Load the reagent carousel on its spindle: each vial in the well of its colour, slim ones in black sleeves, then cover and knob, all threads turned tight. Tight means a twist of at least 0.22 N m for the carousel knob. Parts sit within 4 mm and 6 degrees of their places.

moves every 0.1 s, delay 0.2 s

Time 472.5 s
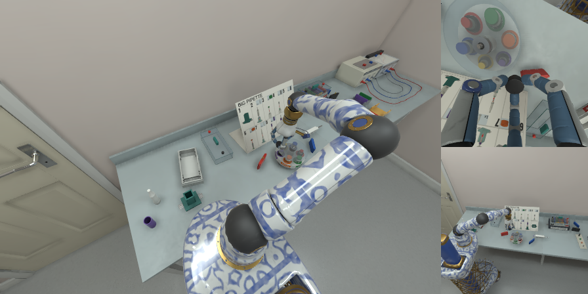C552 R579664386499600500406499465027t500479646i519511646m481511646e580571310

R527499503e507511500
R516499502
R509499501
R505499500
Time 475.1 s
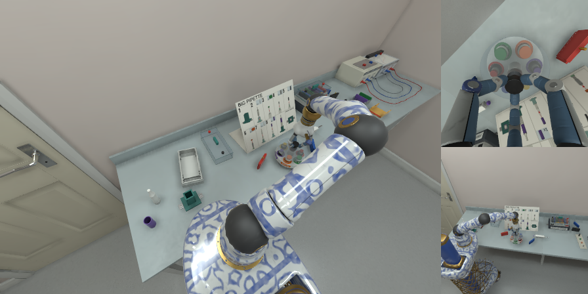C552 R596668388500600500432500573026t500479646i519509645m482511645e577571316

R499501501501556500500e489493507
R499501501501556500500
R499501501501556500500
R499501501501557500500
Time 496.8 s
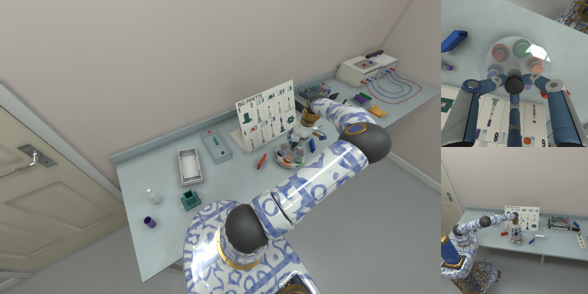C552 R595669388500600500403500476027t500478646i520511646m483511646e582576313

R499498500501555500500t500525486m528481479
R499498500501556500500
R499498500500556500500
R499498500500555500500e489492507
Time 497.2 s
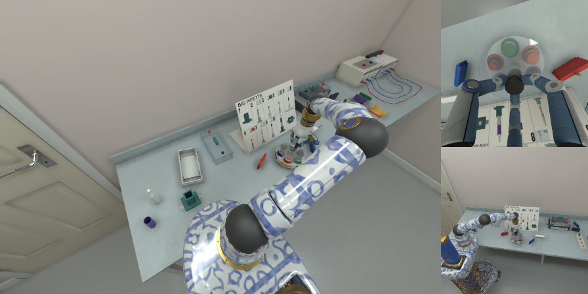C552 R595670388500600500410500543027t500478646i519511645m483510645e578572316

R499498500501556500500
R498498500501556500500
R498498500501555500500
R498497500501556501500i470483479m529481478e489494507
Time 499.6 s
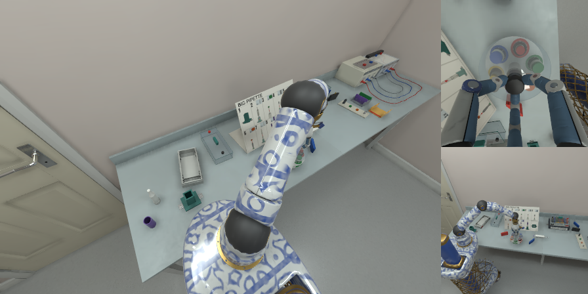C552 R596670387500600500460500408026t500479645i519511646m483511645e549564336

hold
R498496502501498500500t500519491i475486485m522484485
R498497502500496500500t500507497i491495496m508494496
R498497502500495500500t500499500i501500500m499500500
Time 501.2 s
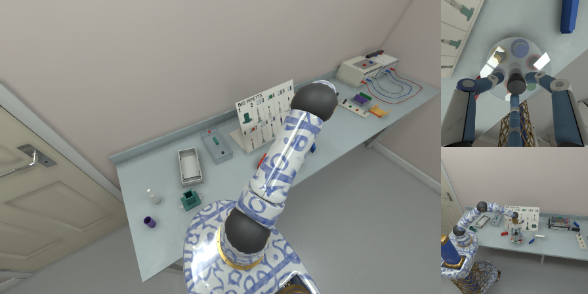C552 R595670388501600500579499438044t500471647i526515646m474515647e557564330

R500500499500445500500t500499500
R500500499499446500500
R500500500499446500500e514504491
R500500500499445500500
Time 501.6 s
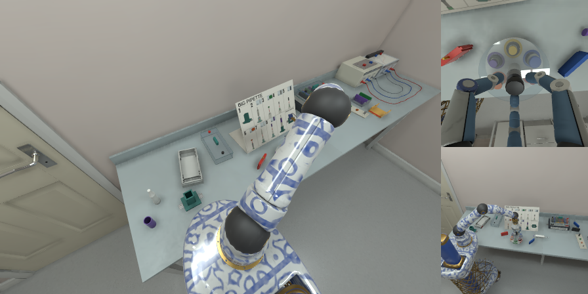C552 R595669388500600500599500512044t500470647i526515646m474515647e562564326

R501500500500445500500
R500500500500446500500
R500500500499446500500e514506491
R500500500499445500500
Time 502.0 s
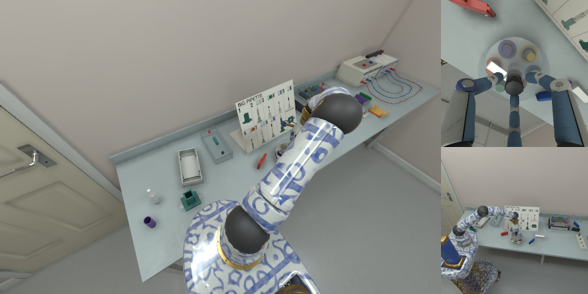C552 R595669388500600501562500579044t500470647i526515646m474515647e567566323

R501500500499446500500
R500500500499446500500
R500500500500446500500
R500500499500445500500e513508491
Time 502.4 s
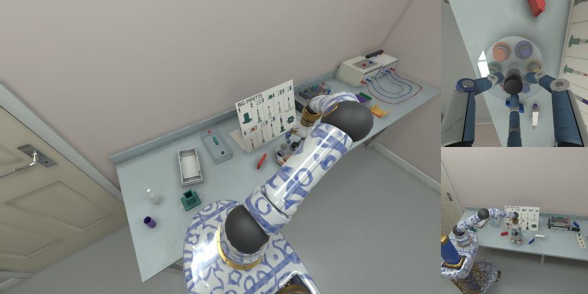C552 R595670388500600500488500599044t500470647i526515646m474515647e572569320

R500500499499445500500
R500500500499445500500
R500500500499446500500
R500500500500446500500e512510492
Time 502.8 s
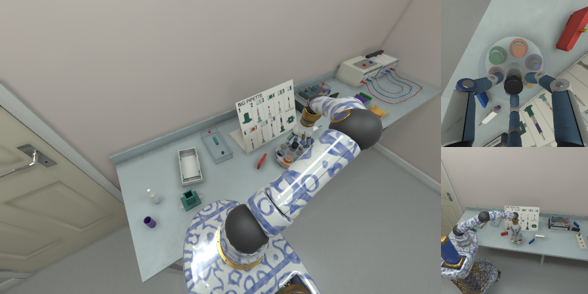C552 R595669388500600500421500562044t500470647i526515646m474515647e577572317

R500500500500447500500
R500500500500456500500
R499500500500466500500t500503500i498499500m503498500
R500500500500478500500t500506500i493496500m505497500
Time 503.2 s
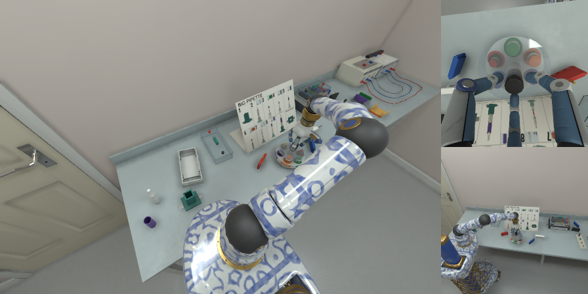C552 R595669388500600500400500490044t500470647i526515646m474515647e581575314

R500500499500488500500i496497500
R500500500500497500500t500505500i496497500m505497500
R500500500500501500500t500501500i499499500m501499500
R500500500500503500500t500507497i491495496m509495496
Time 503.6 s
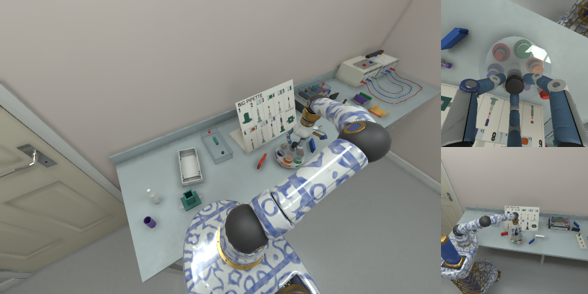C552 R595669388500600500407500463034t500475647i521512646m479512647e582576313

R499499500500505500500t500517492i479488488m521488488
R499499500500512500500t500526486i469482479m530482478
R500499500500521500500t500526486i469483479m530482478e498498502
R500499500500536500500m529483479
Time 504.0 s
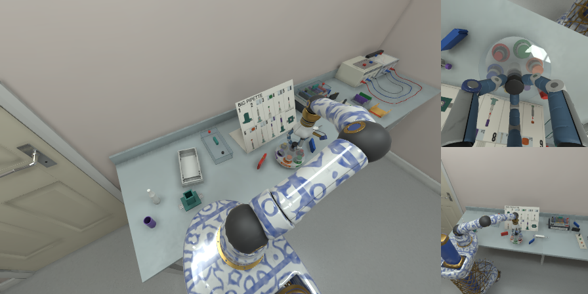C552 R595669388500600500405500469027t500478646i519510645m482510646e582576313

R500498500501549500500
R499498500501555500500
R499498500501557500500e490491506
R499498500500557500500
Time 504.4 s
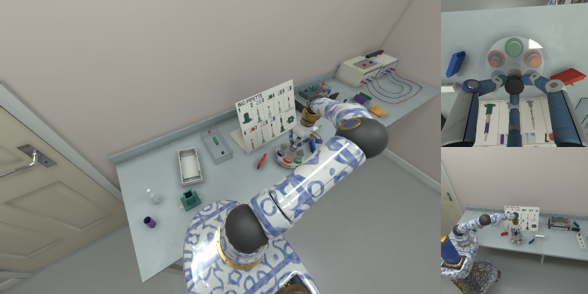C552 R595670388500600500403500524027t500478646i519510645m482510645e578572315

R499498500500557500500
R499498500501557500500
R499498500501557500500
R498498500501556500500e489493507
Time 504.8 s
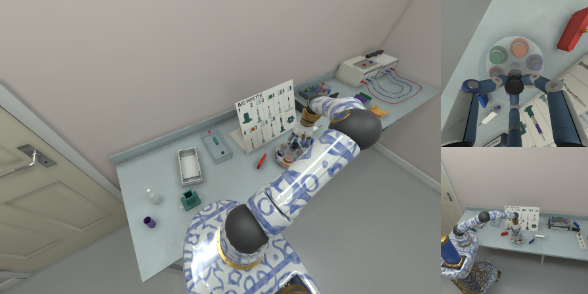C552 R596670388500600500451500587027t500478646i519510645m482510645e573569319

R498497501501556500500
R498497501501556500500
R498497501501557500500
R498497501501557500500
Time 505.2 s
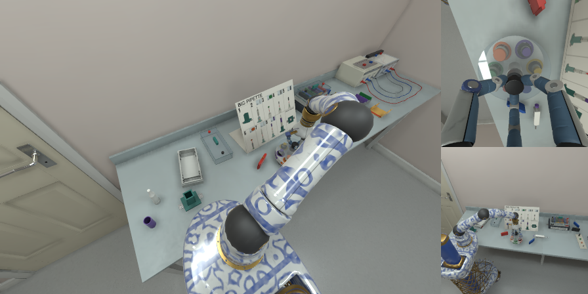C552 R595670388500600500529500596027t500478646i518511645m482510646e568567322

R498497501501557500500e488495507
R498497501501557500500
R498497502501556500500
R498497502501556500500
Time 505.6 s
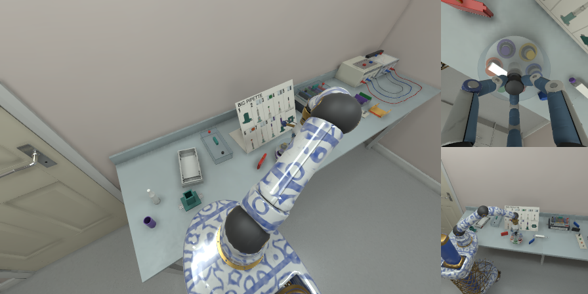C552 R596670387500600500590500544027t500479646i518511645m482510646e563565325

R498497502501556500500
R498497502501557500500e488497508
R498497502501555500500t500524487i470481478m530482478
R498497502501544500500
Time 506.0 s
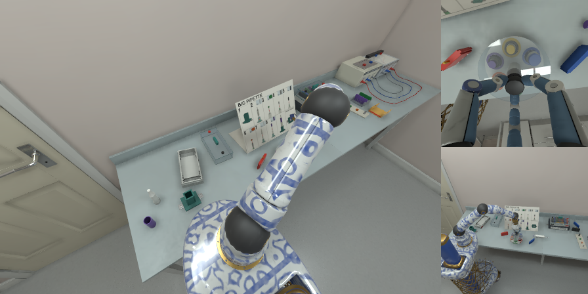C552 R596670387500600500594500465027t500479645i518511646m482511646e558564329

R498497502500530500500
R498497502500516500500t500523488i469483479m528480479
hold
Rt500522488i468485479m526478480
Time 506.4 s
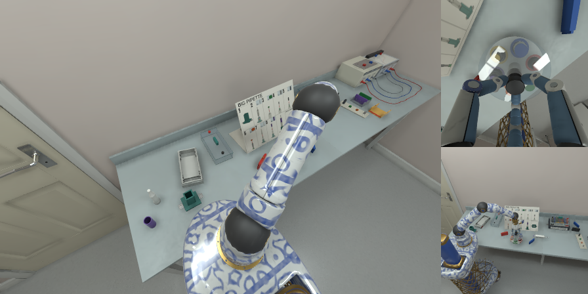C552 R595670387500600500561500421027t500480645i520509646m484514646e555564332

hold
R499497502500501500500t500520489i469487480m524478481
R499497502500510500500
R499497502501520500500
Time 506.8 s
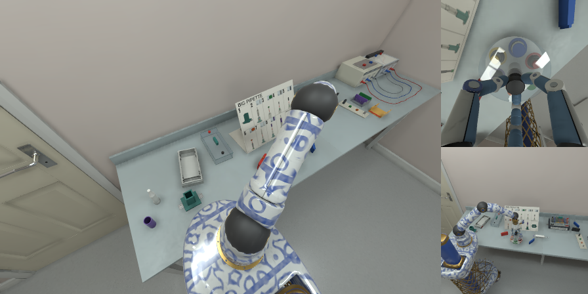C552 R595670387500600500559500419027t500480645i520510646m484514646e555564332

R498497502501531500500
R498497502501537500500i468487479m524477481
R498497502500535500500e494500504
R498497501500528500500i467489479m522475480
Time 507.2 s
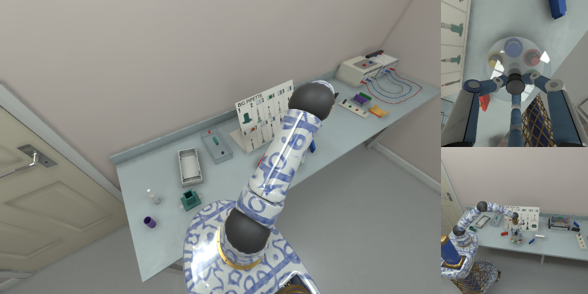C552 R595670387500600500530500405027t500480645i521509646m484514646e552564334

R499497501500516500500i465491479m521473481
hold
Ri464493479m519472481
hold
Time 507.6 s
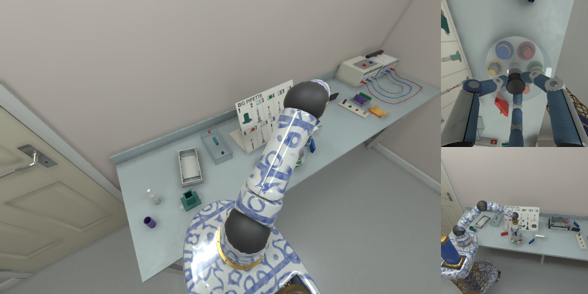C552 R595670387500600500498500400027t500480645i522507646m486515645e551564334

Rt500515493i471492485m518479486
R499497501500499500500t500505498i490498497m506493497
R499496501500498500500t500499500i501500500m499500500
R499496501500497501500t500499500i501500500m499500500
R499496501500497501500t500501499i498499499m501499499
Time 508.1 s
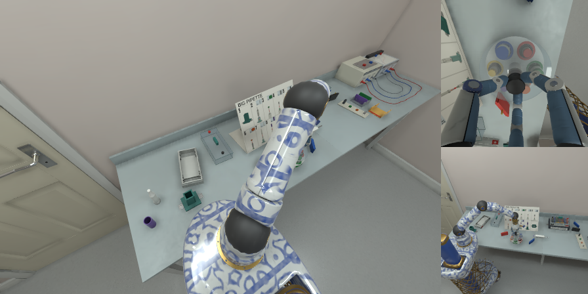C552 R595670388501600500499500400029t500479646i523508647m486516646e551564334

R499491500500498500500t500499500i498499499m501499499
R499481499t500496500i501501499m498501499
R498467497t500489501i506506499m488503500
R496457494t500484501i511511500m483504501
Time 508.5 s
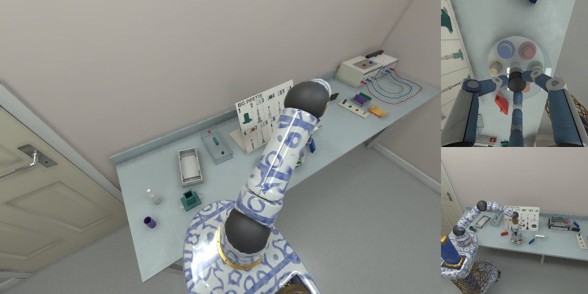C552 R595667388500600500502500400031t500479645i525508647m485517646e550562333

R491452487t500484501i512511500m482505501
R486454480t500489500i508507500
R484461477t500494500i504504500m493502500
R485470478m497500500
